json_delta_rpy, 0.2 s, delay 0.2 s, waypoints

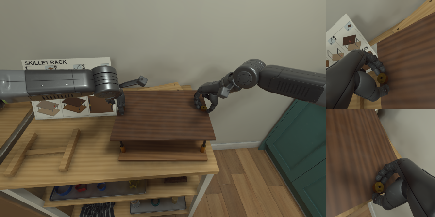R 537 -164 693, -1 0 -100, 71 71 0, 30, tips 15 25 124, 24 69 126, 6 70 125, -10 40 65, -22 40 58. L 534 168 694, 0 0 -100, -97 -26 0, 30, tips 15 -25 124, 24 -69 125, 6 -69 125, -10 -40 65, -22 -39 57. Base. Head 0 44. Camera 76 0 1130, 72 0 -69, 0 -100 0

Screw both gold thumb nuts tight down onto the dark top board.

{"right": {"position": {"x": 0.0, "y": -2.0, "z": 0.0}, "rotation": {"roll": -0.1, "pitch": -0.1, "yaw": 37.6}, "thumb": {"thumb_x": 0.1, "thumb_y": -0.2, "thumb_z": 0.0}, "index": {"index_x": 0.0, "index_y": -0.8, "index_z": -0.1}, "middle": {"middle_x": 0.0, "middle_y": -0.2, "middle_z": 0.0}, "ring": {"ring_x": 0.0, "ring_y": 0.0, "ring_z": 1.7}, "little": {"little_x": 1.0, "little_y": -1.0, "little_z": 1.4}}, "left": {"position": {"x": 2.0, "y": 0.0, "z": 0.0}, "rotation": {"roll": 0.2, "pitch": 0.1, "yaw": 49.2}, "thumb": {"thumb_x": 0.3, "thumb_y": -0.5, "thumb_z": 0.1}, "index": {"index_x": 0.0, "index_y": 0.3, "index_z": 0.0}, "middle": {"middle_x": 0.0, "middle_y": 0.6, "middle_z": 0.0}, "ring": {"ring_x": -0.1, "ring_y": 0.0, "ring_z": 0.0}, "little": {"little_x": 0.7, "little_y": 0.1, "little_z": 1.9}}, "base": {"forward": 0.0, "left": -0.1, "turn_left": 0.0}, "head": {"pan": 0.8, "tilt": 0.0}}
